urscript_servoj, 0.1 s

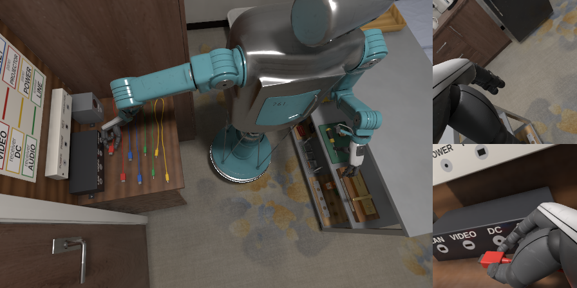R joints -2 80 -111 77 -39 -82 -85, 54 -715 55, 85 -18 -50, -21 -98 0, 7, tips 15 31 124, 15 62 125, 7 45 63. L joints -7 18 -4 144 10 -96 17, 336 238 127, -6 0 -100, -100 0 6, 96, tips 15 12 123, 21 -106 124, 4 -106 125. Torso joints 365. Base. Camera 466 -368 994, -33 12 -94, 21 98 5
servoj([-0.0428, 1.3880, -1.9339, 1.3476, -0.6786, -1.4349, -1.4903]) # right
rq_move(235) # right
set_thumb([0.015, 0.031, 0.124]) # right
set_index([0.015, 0.062, 0.125]) # right
set_middle([0.007, 0.045, 0.063]) # right
servoj([-0.1197, 0.3178, -0.0776, 2.5089, 0.1664, -1.6778, 0.3022]) # left
rq_move(0) # left
set_thumb([0.015, 0.012, 0.123]) # left
set_index([0.021, -0.106, 0.124]) # left
set_middle([0.004, -0.106, 0.125]) # left
set_torso([0.365])
set_base([0.000, 0.000, 0.0000])

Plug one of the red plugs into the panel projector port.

servoj([-0.0237, 1.5005, -1.8945, 1.6489, -0.5065, -1.4901, -1.5679]) # right
rq_move(255) # right
set_thumb([0.016, 0.041, 0.121]) # right
set_index([0.017, 0.052, 0.123]) # right
servoj([-0.1196, 0.3178, -0.0770, 2.5088, 0.1675, -1.6779, 0.3022]) # left
set_base([0.000, 0.000, 0.0003])
